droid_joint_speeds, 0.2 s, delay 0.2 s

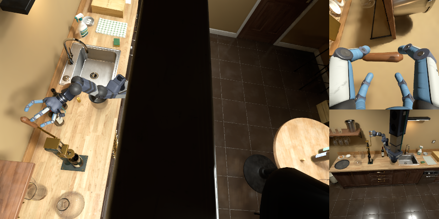R joints 14 101 54 -63 -63 112, 698 4 691, 96 19 -19, 26 -79 55, 90, tips 0 -53 147, 53 0 147, 0 53 147, -53 0 146. Torso joints 432. Base. Camera 494 634 1793, -36 -29 -89, -84 51 18

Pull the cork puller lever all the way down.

[-0.09, -0.07, -0.22, 0.59, 0.14, -0.62, 0.50, 0.000, 0.035, 0.000, -0.036, 0.000, 0.000, 0.000, -0.035, 0.000, 0.035, 0.000, 0.000, 0.000, 0.000, 0.000, 0.00]
